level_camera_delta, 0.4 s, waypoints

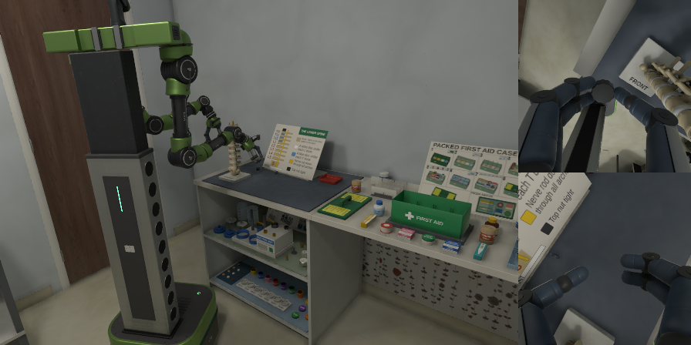R -19 550 1856, 58 81 1, -16 13 -98, 36, tips 0 -27 129, 12 26 130, -12 27 131. L -303 478 2048, -10 99 2, 96 10 -26, 22, tips 0 19 145, 12 -20 146, -12 -19 147. Base. Camera 1507, -2 32 95, 100 6 0

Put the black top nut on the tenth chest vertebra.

R499501500500500500501t500500500i500500500m500500500 L524397507501467499485t500493498i500505498m500506498 B500500501
